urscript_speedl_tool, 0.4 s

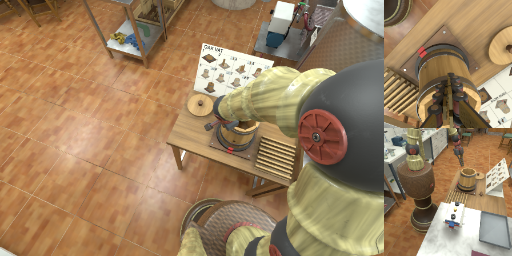R 168 734 375, 22 94 26, -50 -12 86, 0. Base. Camera 1761, 0 90 44, 100 0 0

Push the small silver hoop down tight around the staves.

speedl(in_tool([-0.094, 0.008, 0.018, -0.55, 0.07, 0.13]), a=5)
rq_move(255)
set_base([0.000, 0.000, 0.000])
